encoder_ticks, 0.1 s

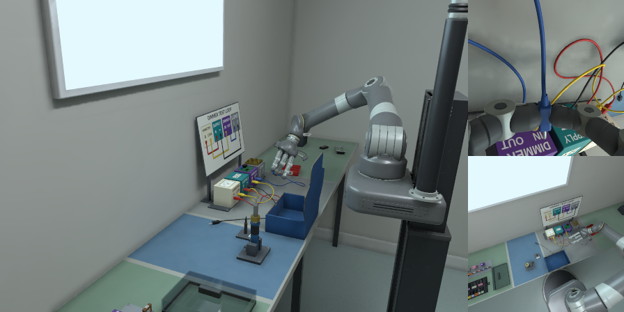R joints 89 68 55 89 -37 69 -163, 497 -337 879, 28 55 -79, -33 82 46, 5, tips 0 -16 156, 30 94 176, 0 12 159, -30 107 171. Torso joints 780. Base. Camera 135 1336 1506, 31 -90 -30, -94 -33 2
3063,2824,2675,3061,1623,2831,191,5,0,-16,156,30,94,176,0,12,159,-30,107,171,780,0,0,2048

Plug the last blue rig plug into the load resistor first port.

3033,2846,2649,2978,1633,2926,204,0,0,4,143,30,94,176,0,-21,133,-30,109,170,780,0,0,2048
